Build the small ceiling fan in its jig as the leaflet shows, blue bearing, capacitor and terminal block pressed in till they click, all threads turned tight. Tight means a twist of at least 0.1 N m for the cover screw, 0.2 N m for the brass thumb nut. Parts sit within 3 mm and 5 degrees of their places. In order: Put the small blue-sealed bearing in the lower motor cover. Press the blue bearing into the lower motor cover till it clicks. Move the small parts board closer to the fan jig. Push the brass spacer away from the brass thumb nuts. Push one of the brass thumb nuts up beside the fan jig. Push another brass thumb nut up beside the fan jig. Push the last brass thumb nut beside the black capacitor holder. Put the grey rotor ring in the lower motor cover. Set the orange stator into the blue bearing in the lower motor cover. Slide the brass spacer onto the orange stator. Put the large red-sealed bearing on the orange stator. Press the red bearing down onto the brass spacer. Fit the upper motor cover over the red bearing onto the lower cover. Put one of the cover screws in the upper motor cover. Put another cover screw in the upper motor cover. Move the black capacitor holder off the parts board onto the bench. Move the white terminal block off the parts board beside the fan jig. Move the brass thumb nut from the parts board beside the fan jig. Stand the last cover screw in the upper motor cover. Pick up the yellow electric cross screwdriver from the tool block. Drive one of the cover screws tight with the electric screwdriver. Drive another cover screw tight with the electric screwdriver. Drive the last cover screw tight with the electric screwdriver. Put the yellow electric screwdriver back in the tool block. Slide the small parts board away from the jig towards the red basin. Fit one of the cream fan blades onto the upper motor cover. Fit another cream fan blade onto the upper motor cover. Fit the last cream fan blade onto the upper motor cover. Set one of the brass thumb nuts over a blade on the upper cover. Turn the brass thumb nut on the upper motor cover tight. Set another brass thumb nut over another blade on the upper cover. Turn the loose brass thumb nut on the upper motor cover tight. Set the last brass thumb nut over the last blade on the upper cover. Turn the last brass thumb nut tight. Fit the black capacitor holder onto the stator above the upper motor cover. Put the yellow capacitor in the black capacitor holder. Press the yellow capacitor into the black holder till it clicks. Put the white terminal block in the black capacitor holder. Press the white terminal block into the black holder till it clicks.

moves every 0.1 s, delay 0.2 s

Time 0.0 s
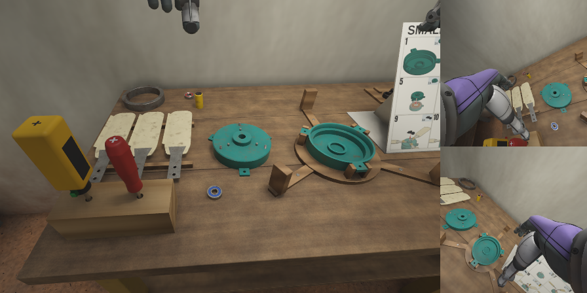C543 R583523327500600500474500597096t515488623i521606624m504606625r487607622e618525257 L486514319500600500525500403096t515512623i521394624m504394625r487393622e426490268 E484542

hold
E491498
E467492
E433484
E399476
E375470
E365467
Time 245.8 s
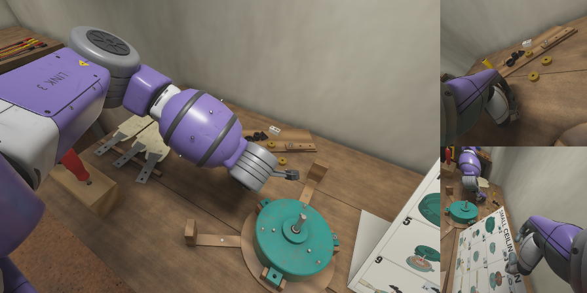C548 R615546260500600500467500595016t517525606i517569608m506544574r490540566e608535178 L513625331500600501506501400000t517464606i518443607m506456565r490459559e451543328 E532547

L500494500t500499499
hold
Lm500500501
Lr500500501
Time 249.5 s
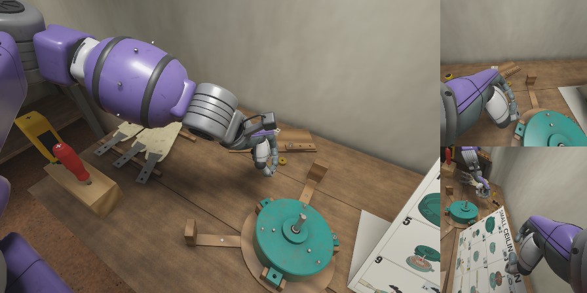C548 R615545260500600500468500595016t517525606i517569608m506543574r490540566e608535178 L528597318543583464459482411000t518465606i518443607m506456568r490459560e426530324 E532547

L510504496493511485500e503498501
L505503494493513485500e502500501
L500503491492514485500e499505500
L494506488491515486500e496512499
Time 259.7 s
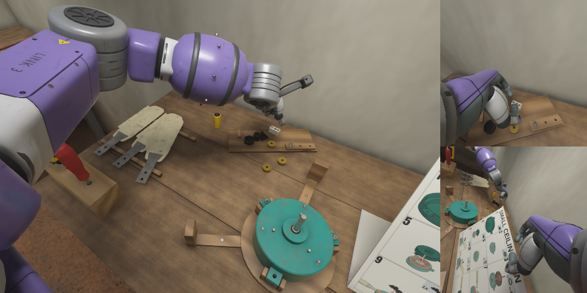C548 R615546260500600500467500595016t517525606i517569608m506544574r490540566e608535178 L540602368541591503512498401010t518471606i518435607m506457574r490460566e451536328 E532547

L481493492496485516500e516499500
L483492490496488515500e513498499
L484492489496490513500e511499499
L487492489496492511500e509499499
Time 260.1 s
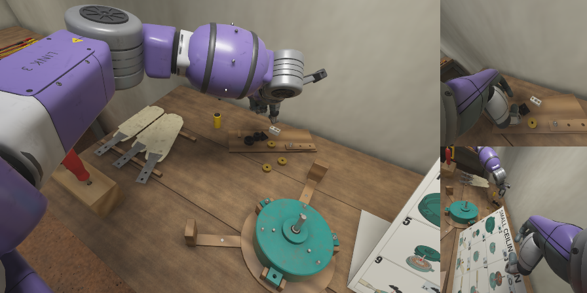C548 R615546260500600500467500595016t517525606i517569608m506544574r490540566e608535178 L531599366518598505535498406010t518471606i518435607m506457574r490460566e457535328 E532547

L489494490496493510500e510500500
L493495493497495507500
L496497496498497504500
L498498498
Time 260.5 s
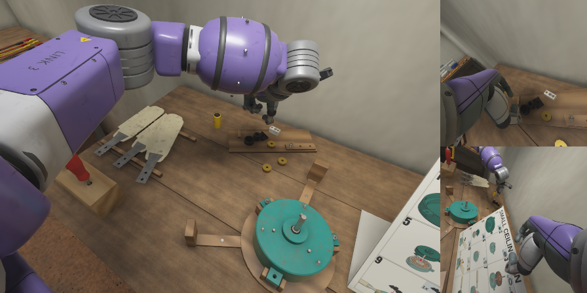C548 R615546260500600500467500595016t517525606i517569608m506544574r490540566e608535177 L525596361503600501545500411010t518471606i518435607m506457574r490460566e461535328 E532547

L499500499
hold
hold
hold
Lt500502503i500498504m500500502
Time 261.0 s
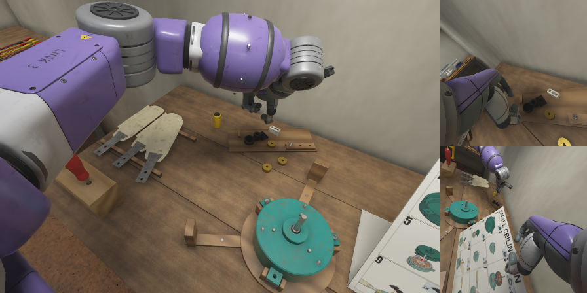C548 R615545260500600500467500595016t517525606i517569608m506544574r490540566e608535178 L524595361500600500547500412010t518471606i518435607m506457574r490460566e462534328 E532547

Lt500509511i499488513m499499515
Lt501524517i501474517m498481538
Lt500533514i505465511m499450546
Lt500530506i507473503m501442533
Lt497518500i505487499m502456512
Lt497508498i502496499m501479501
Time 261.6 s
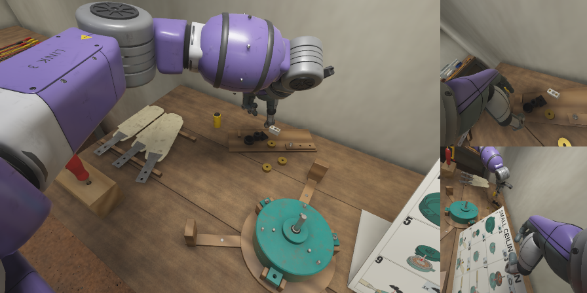C548 R615545260500600500467500595016t517525606i517569608m506544574r490540566e608535178 L524595361500600500547500412055t518493623i518408625m504439613r490460566e462534328 E532547

Lt498503499i501499500
Lt499499501i501501501m500501500
L501505503t500489501i500510501m500508500
L503512507t500483501i500515501m500512500
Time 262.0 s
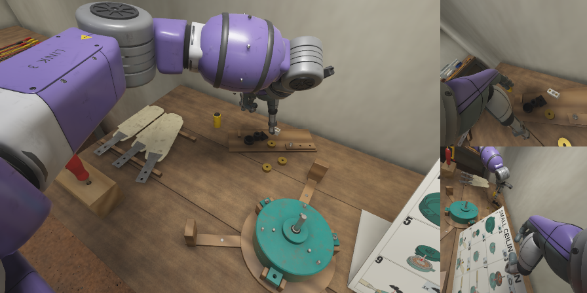C548 R615545260500600500467500595016t517525606i517569608m506544574r490540566e608535178 L524595361500600500547500412096t515511623i523394624m506394625r490460566e462534328 E532547

L505522512500500501500t500488501i500513500m500512500
L507528516t500493501i500511500m500512500
L507528516t500499499i500512500m500512500
L506522513t500499498i500512500m500512500
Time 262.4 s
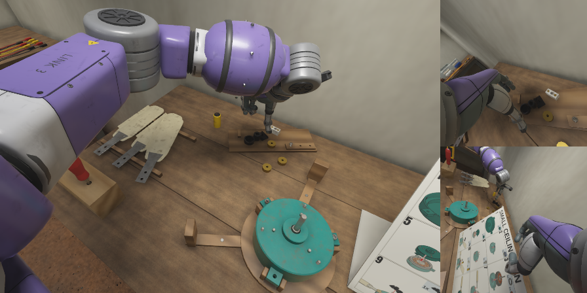C548 R615545260500600500468500595016t517525606i517569608m506544574r490540566e608535178 L525600363500600500547500412076t515498626i524408625m506405625r490460566e464537327 E532547

L503513508t500494499i500512500m500512500
L501506503t500491499i500505500m500511500
Lt500490500i500505500m500505500
Lt500489500m500503500
